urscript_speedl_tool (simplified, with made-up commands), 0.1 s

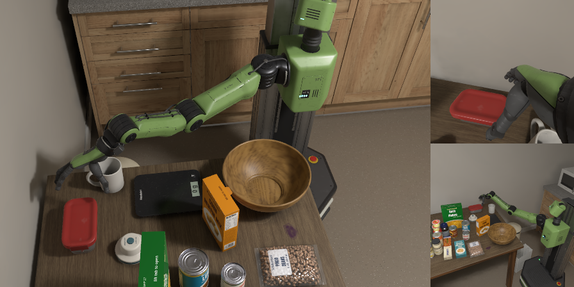R -367 1120 870, -11 88 -46, -99 -13 -1, 96, tips 15 -22 117, 21 116 118, 4 117 120, -13 117 115. Camera 1255, 1 72 69, 100 -2 0

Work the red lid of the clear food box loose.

speedl(in_tool([-0.023, 0.012, 0.088, -0.09, -0.17, -0.22]), a=5)
rq_move(0)
set_thumb([0.000, 0.000, 0.000])
set_index([0.000, 0.000, 0.000])
set_middle([0.000, 0.000, 0.000])
set_ring([0.000, 0.000, 0.000])
